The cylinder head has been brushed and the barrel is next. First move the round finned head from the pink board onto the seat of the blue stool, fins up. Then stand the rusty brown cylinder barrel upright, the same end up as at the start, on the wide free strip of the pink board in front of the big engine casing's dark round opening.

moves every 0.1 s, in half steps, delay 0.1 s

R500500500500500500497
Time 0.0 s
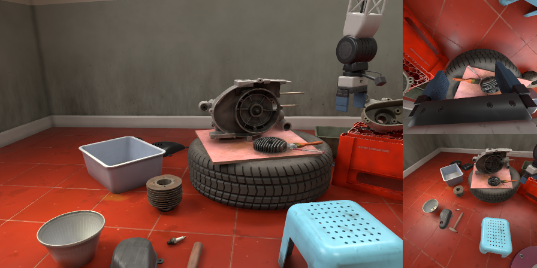C516 R627557516500600500418500443094e642357477

R492504504
R479510515500504500500
R463516526500512500500
R450520536500522500500
R444522541500530500500
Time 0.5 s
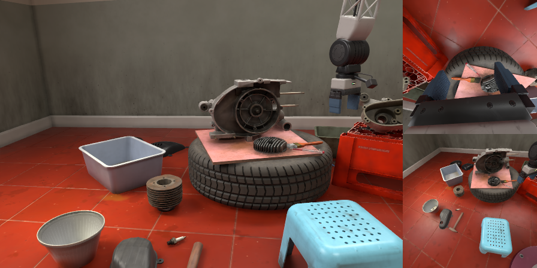C516 R621560520500600500415500448091e639359478

R444524541500536500500
R444524539500538500500
R444524539500538500500
R446524539502538500500
R446524539502538500500
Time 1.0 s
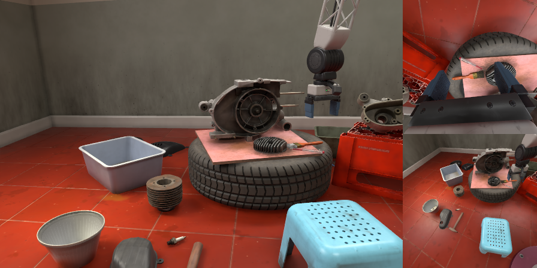C516 R606566531500600500402500479091e629368482

R446524539500536502500
R446524539500536502500
R446526539500538500500
R446526537500538500500
R446526539502538500500
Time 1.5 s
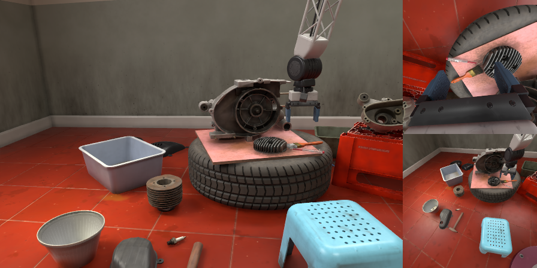C516 R591573540500600500401500514091e621378486

R448528538502538500500
R446530539500538500500
R444530541500536502500
R442536541500528502500
R440540543500518500500
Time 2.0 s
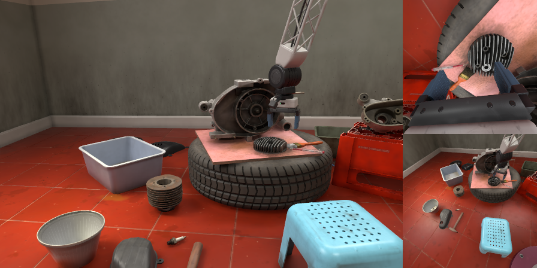C516 R576581551500600500412500547091e613391489

R448536536500510500500
R461526526
R479516513
hold
R498500502
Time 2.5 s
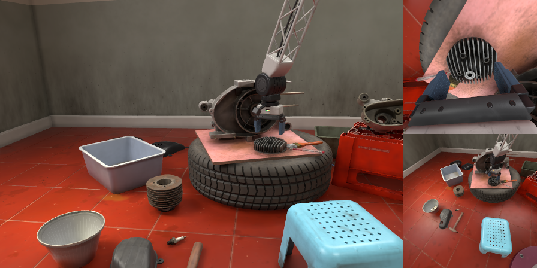C516 R566588558500600499415501552091e607403492

hold
hold
R504504506500502500500
R509512514
R511520518500504500500
R509526516502506500500
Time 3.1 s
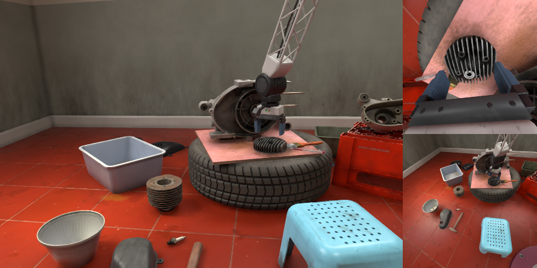C516 R567589560500600500415500553091e607404493

R506528510
R504522504500502500500
R502518502
R500514500
R500508500
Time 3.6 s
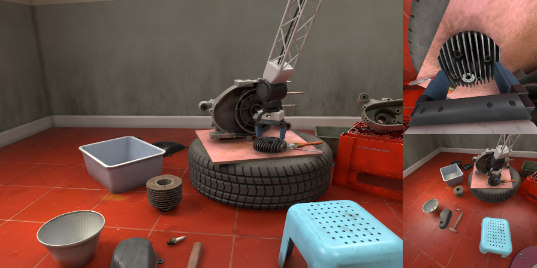C516 R568596562500600500417500556091e608410495

R500504502
R500504500
R500504500
hold
R500502500500500500460
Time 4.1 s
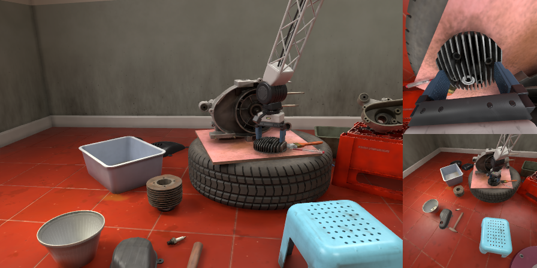C516 R568597562500600500417500555091e608412495

R500502500500500500460
R500502500500500500460
hold
hold
R502502498500500500460
R500502500500500500490
R500502500500500500490
R500502500500500500490
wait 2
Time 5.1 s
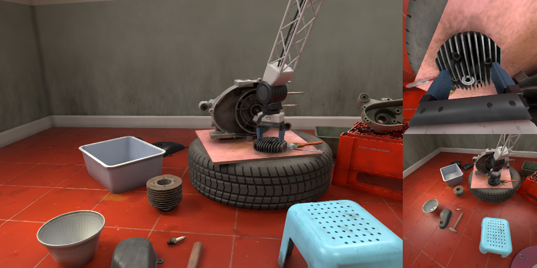C516 R568597562500600500417500555082e608412495

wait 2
R500488498
R500472494
R501452482
R504440462
R509454430
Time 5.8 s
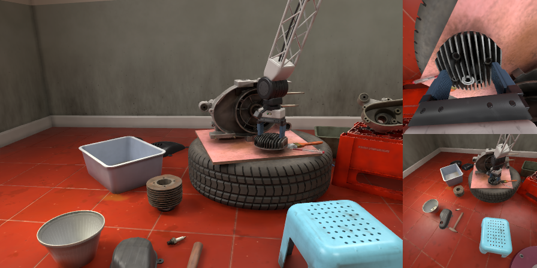C516 R569591559500600500417500555082e608406493

R510474407
R513492391
R513492393
R513496391
R513498391
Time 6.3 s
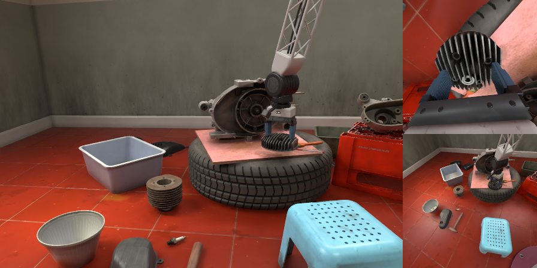C516 R572586533500600500417500555082e606392484

R513498391e488478455
R513498391
R513496393
R513496391
R513496393
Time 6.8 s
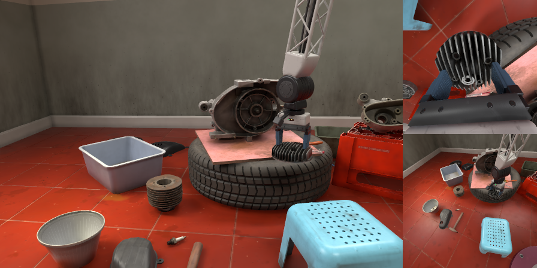C516 R575586504500600500417500555082e602386472

R513498391
R513498393
R513498391
R513498391
R513498393
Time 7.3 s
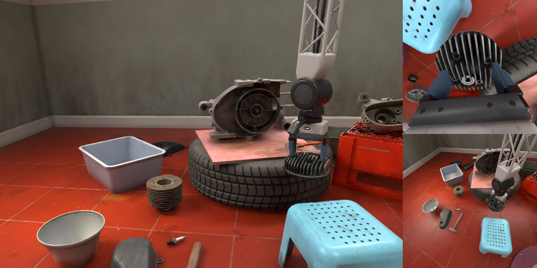C516 R579586475500600500417500556082e596382460

R513498393e460492454
R513498391e438492467
R513496391e432496465
R513500393
R511508397
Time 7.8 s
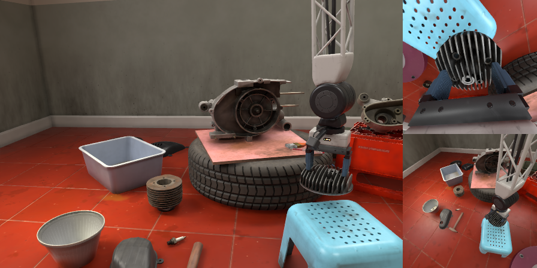C516 R583586446500600500417500556082e583380448

R512522405
R509534430
R506542456
R505540476
R502530490
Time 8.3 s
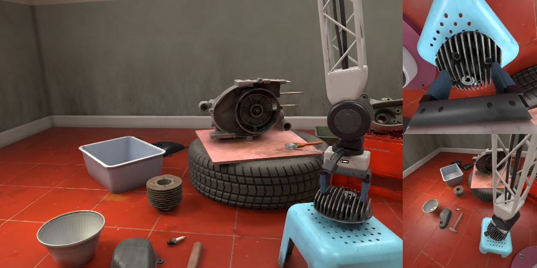C516 R585594427500600500417500555082e573387435

R500520496
R498514500
R500510500
R500506500
R500502500
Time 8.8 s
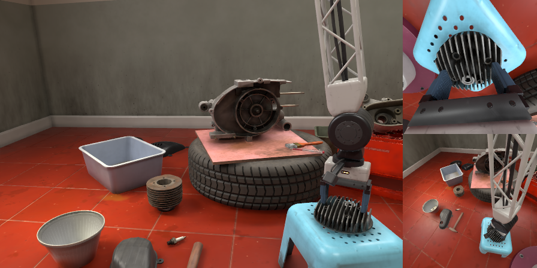C516 R585600426500600500417500555082e571394435

R500500500
hold
hold
R500502500500500500512
hold
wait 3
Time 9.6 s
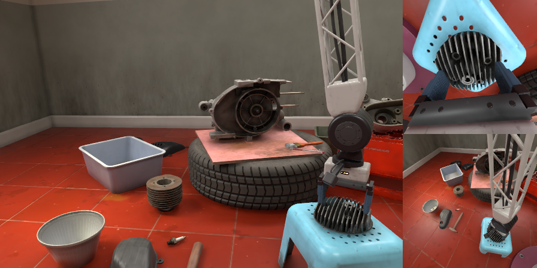C516 R585600426500600500417500555094e571395435

hold
R500494500
R500480500
R488464511
R471458525
R448468546500498500500
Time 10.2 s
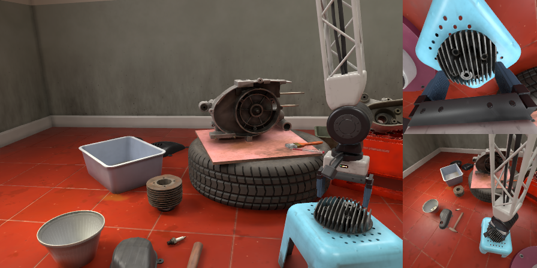C516 R583595428500600500417500555094e572390434

R435494559500494500500
R425510570500488500500
R421516572500480500500
R421516572500476500460e499520518
R425516568500476500460e503522514
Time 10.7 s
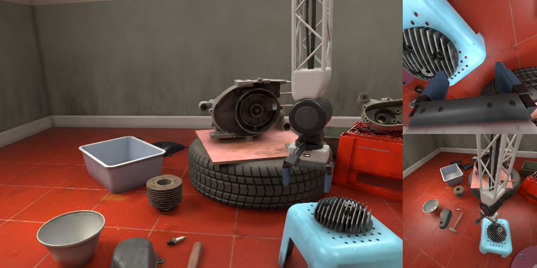C516 R564595444500600500411500546094e571388440

R425512568500476500460e495522518
R425514568500476500500
R421514572500476500460
R421516572500474500460
R419514572500474502460
